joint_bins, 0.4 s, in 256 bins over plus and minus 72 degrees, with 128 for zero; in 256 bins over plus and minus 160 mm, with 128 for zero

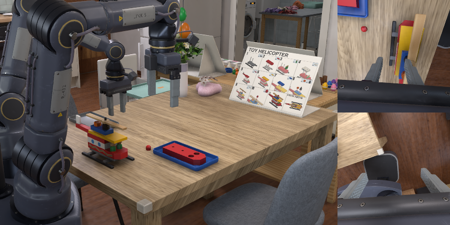R joints -24 5 -6 90 -18 91 19, 385 -203 357, 0 0 -100, 0 -100 0, 110. L joints 4 20 6 102 -26 61 -60, 444 247 178, 1 0 -100, -96 -27 -1, 44. Torso joints 464. Base. Camera -161 -1186 693, 47 82 -32, 87 -50 0

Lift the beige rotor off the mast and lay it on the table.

128 128 128 128 128 128 128 255 129 117 128 140 129 127 128 102 128 128 128 128
